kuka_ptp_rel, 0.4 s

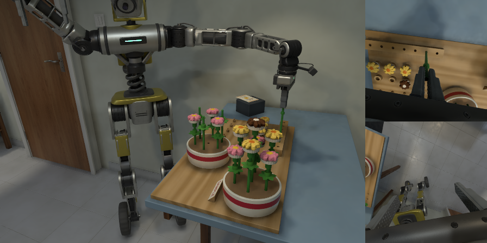R joints -25 141 52 80 -46 108 -149, 401 -268 552, 0 0 -100, 0 -100 0, 110. L joints 86 62 -88 54 -90 87 40, 486 540 212, 0 0 -100, 75 -66 0, 7. Torso joints 473. Base. Camera 1354 -16 572, -90 16 -40, 19 98 -4

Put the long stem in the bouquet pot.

L: PTP_REL {A1 0.71, A2 0.09, A3 0.14, A4 0.20, A5 -0.19, A6 0.81, A7 0.10}
L: GRIP(4.1)
